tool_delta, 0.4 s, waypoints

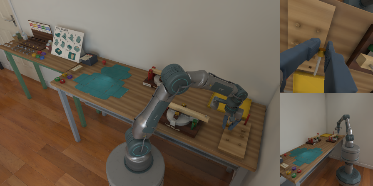R 481 879 782, 1 100 0, -85 1 53, 16. Base. Camera 987, -1 62 78, 100 2 0

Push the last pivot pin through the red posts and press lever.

R538636459499500501484 B500500500
